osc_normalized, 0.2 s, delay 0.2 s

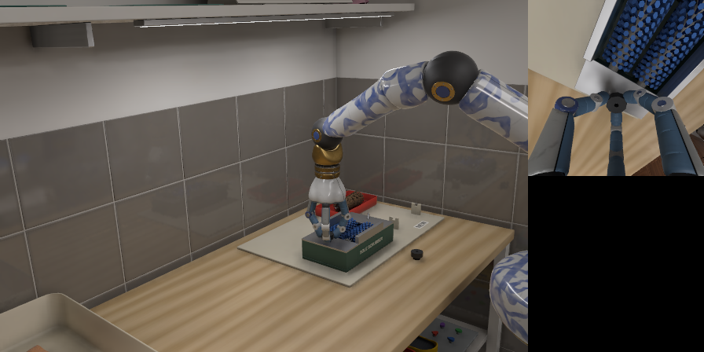R 603 121 85, 1 0 -100, -100 -6 -1, 23, tips 0 -19 145, 18 10 146, -16 10 146. Base. Camera -127 1042 586, 69 -67 -28, -71 -70 -4

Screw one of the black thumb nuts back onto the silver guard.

[0.000, 0.000, 0.000, -0.006, -0.003, 0.106, 0.60, 0.000, -0.013, 0.002, 0.010, 0.010, 0.002, -0.010, 0.007, 0.002, 0.000, 0.000, 0.000]
